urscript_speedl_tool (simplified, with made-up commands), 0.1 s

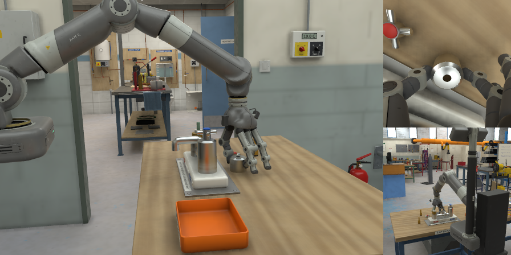R 144 312 1056, 0 100 0, 61 -1 -79, 48, tips 0 -37 175, 30 96 176, 0 34 178, -30 96 176. Camera 349, 0 19 98, 100 3 0

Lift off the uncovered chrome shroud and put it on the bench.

speedl(in_tool([0.000, 0.000, 0.000, 0.00, 0.00, 0.00]), a=5)
rq_move(145)
set_thumb([0.000, -0.028, 0.000])
set_index([0.000, -0.038, 0.016])
set_middle([0.000, 0.000, 0.000])
set_ring([0.000, -0.038, 0.016])
